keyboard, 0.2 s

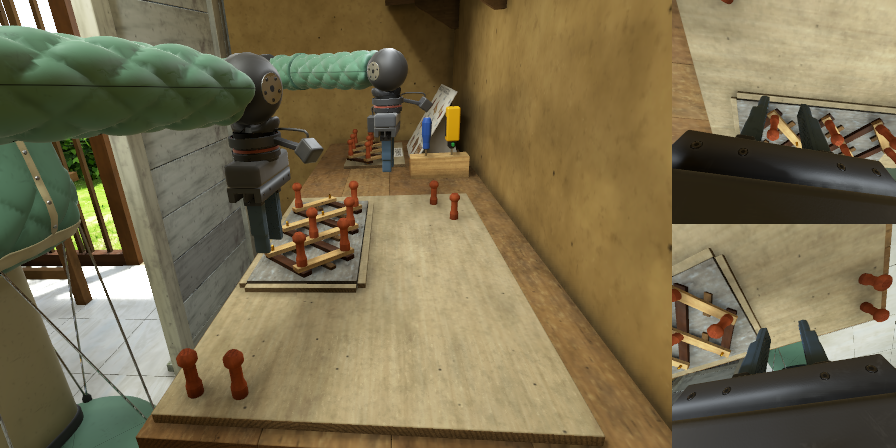R -115 233 542, 0 100 0, -23 0 -97, 38. L 108 233 934, -1 100 0, -24 0 -97, 38. Camera 387, -3 37 93, 100 7 0

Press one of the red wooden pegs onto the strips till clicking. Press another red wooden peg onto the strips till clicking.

R> a9 r1 s49 L> d48 s8
